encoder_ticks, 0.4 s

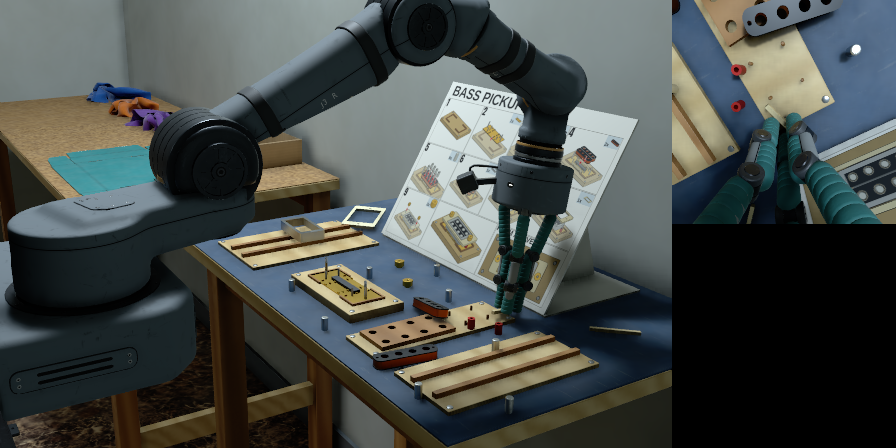R joints -15 19 55 67 -25 81 -40, 629 4 24, -18 -1 -98, -23 97 3, 10. Torso joints 732. Base. Camera -104 -839 493, 46 83 -31, 88 -48 -1
1882,2260,2671,2809,1768,2974,1591,10,732,0,0,2048

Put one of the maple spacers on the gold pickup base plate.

1830,2310,2551,2897,1770,2977,1513,0,731,0,0,2048
